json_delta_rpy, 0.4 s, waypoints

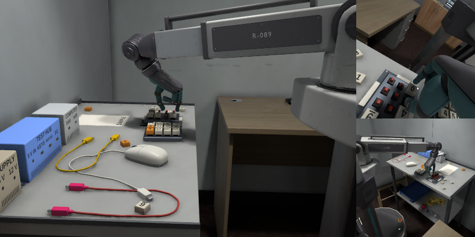R 334 -468 59, -2 -15 -99, -92 38 -4, 16, tips 15 23 121, 15 72 123, 6 36 85, -8 31 78, -18 32 69. Base. Camera 622 562 350, -28 -91 -29, -96 29 2

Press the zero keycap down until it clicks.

{"arm": {"position": {"x": 14.9, "y": -2.3, "z": -3.0}, "rotation": {"roll": 6.7, "pitch": -6.6, "yaw": -0.1}, "thumb": {"thumb_x": 0.0, "thumb_y": 0.1, "thumb_z": 0.0}, "index": {"index_x": -0.9, "index_y": 0.6, "index_z": 0.0}, "middle": {"middle_x": 0.0, "middle_y": 0.5, "middle_z": 1.0}, "ring": {"ring_x": 0.0, "ring_y": 0.2, "ring_z": 0.4}, "little": {"little_x": 0.1, "little_y": -0.4, "little_z": 1.6}}, "base": {"forward": 0.0, "left": -0.2, "turn_left": 0.0}}
